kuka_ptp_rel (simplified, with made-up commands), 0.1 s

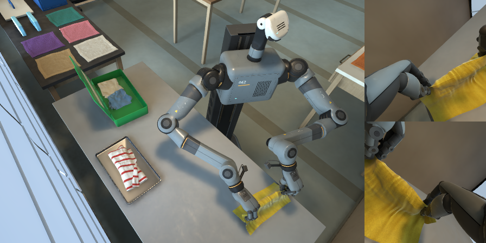R joints 33 56 -51 107 17 -34 52, 648 -131 76, 36 16 -92, 84 37 39, 0, tips 15 41 124, 24 50 125, 6 52 126, -13 48 121. L joints 62 39 -68 109 35 -97 99, 584 37 109, 0 -1 -100, -93 -38 0, 0, tips 16 -38 124, 24 -51 125, 6 -52 125, -13 -47 121. Torso joints 631. Base. Camera 874 -502 1106, -59 12 -80, 17 99 3

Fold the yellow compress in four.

R: PTP_REL {A1 3.57, A2 0.77, A3 -1.35, A4 0.44, A5 5.27, A6 -3.37, A7 -1.61}
L: PTP_REL {A1 0.20, A2 0.11, A3 -0.05, A4 0.35, A5 -0.33, A6 -0.02, A7 -0.23}
